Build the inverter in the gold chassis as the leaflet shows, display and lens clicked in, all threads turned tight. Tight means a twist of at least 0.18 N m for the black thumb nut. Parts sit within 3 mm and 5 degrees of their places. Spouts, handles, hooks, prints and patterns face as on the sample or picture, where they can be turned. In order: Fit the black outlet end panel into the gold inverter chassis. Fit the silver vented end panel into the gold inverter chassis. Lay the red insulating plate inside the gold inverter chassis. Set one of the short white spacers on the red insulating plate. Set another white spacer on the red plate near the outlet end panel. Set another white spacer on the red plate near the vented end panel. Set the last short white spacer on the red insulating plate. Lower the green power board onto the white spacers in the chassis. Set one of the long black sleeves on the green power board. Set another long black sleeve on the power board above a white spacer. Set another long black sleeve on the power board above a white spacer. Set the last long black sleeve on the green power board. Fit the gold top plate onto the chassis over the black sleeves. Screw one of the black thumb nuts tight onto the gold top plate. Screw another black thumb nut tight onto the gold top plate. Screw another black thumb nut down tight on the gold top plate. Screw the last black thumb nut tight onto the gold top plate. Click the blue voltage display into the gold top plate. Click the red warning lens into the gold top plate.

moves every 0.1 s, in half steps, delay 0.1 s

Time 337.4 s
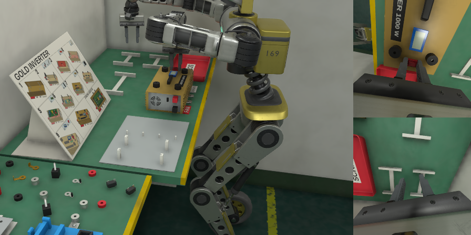C528 R453640704500600500401500484036e520595728 L505651651499600500401499516023e490588581

L500498498
L500496498
hold
hold
L500496498500500500510
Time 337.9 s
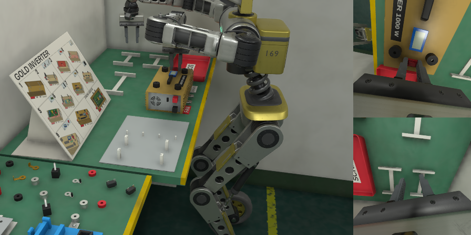C528 R453639704500600500401500484036e520595728 L505651651500600500401500516023e489588581

L500496498500500500509
hold
hold
L500494502
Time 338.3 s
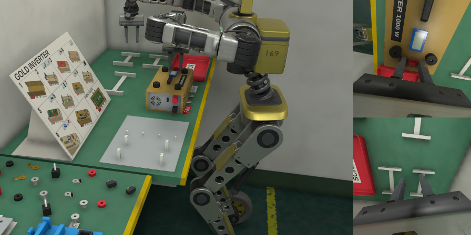C528 R453639704500600500401500484036e520595728 L505650651500600500401500516032e489587581

L500480502e502484500
L500462498500500500528e502474496
L500446494e502470490
L497442478
